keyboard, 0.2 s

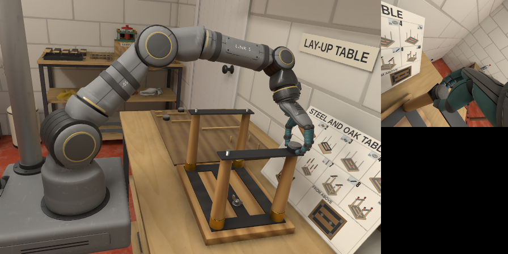R 291 314 648, 0 100 1, 45 1 -89, 28, tips 11 18 104, 20 59 105, 5 59 104. Base. Camera 571, 4 40 92, 100 -9 0

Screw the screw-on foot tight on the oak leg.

> e2 x13 thumb -3 -17 4 index 1 8 2 middle 0 7 2
